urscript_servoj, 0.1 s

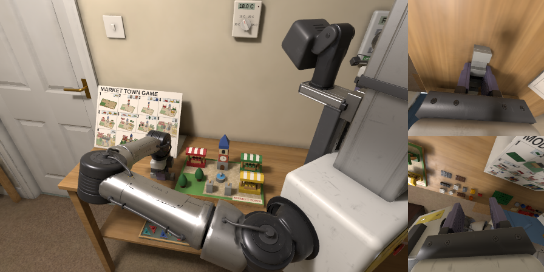R joints 30 119 14 130 141 -104 53, 214 -365 369, 0 0 -100, -19 -98 0, 51. L joints 100 41 -117 93 -83 70 -81, 562 248 17, 0 0 -100, 77 -64 0, 24. Torso joints 422. Base. Camera -107 451 676, 71 -42 -56, -50 -86 1
servoj([0.5270, 2.0731, 0.2455, 2.2675, 2.4569, -1.8223, 0.9321]) # right
rq_move(115) # right
servoj([1.7530, 0.7152, -2.0457, 1.6264, -1.4437, 1.2148, -1.4117]) # left
rq_move(191) # left
set_torso([0.422])
set_base([0.000, 0.000, 0.0000])

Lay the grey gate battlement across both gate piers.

servoj([0.5257, 2.0742, 0.2467, 2.2663, 2.4574, -1.8220, 0.9314]) # right
servoj([1.7969, 0.7172, -2.0562, 1.6425, -1.4152, 1.2312, -1.4099]) # left
rq_move(214) # left
set_base([0.000, 0.000, -0.0001])
